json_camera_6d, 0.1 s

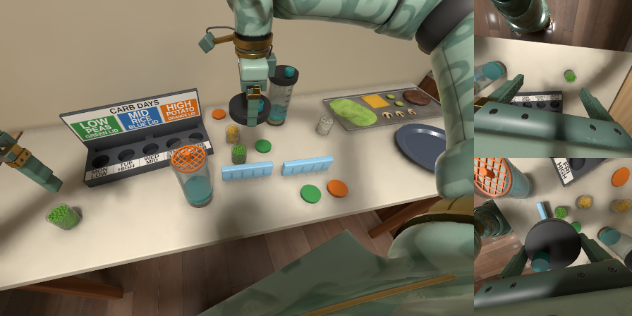R 29 -121 454, 1 62 78, -5 -78 62, 96. L -357 45 310, 0 63 78, -100 6 -5, 110. Base. Head -26 51. Camera 529, 0 -63 -78
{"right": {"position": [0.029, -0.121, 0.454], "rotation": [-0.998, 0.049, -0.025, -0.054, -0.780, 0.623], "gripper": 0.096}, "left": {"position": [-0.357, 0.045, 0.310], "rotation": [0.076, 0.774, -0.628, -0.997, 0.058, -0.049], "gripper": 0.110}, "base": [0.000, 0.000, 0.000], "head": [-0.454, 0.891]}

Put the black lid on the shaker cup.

{"right": {"position": [-0.008, -0.102, 0.440], "rotation": [-0.923, 0.301, -0.239, -0.384, -0.722, 0.575], "gripper": 0.086}, "left": {"position": [-0.357, 0.045, 0.310], "rotation": [0.076, 0.775, -0.628, -0.997, 0.059, -0.049], "gripper": 0.110}, "base": [0.000, 0.000, 0.000], "head": [-0.454, 0.891]}
